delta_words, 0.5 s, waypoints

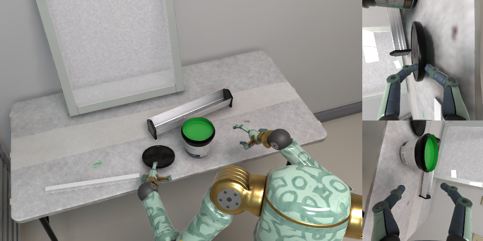R 172 1010 876, -63 53 57, -40 -85 35, 52, tips 0 -32 97, 0 32 97. L -122 1149 847, 9 44 89, -4 90 -44, 6, tips 0 8 96, 0 -10 96. Camera 1919, -2 73 69, 100 3 0

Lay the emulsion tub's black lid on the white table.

R right 0 close 1t500500500i500500500 L right 1 down 5 away 9 tipnear 17 tipleft 1 open 41t500526500i500476500
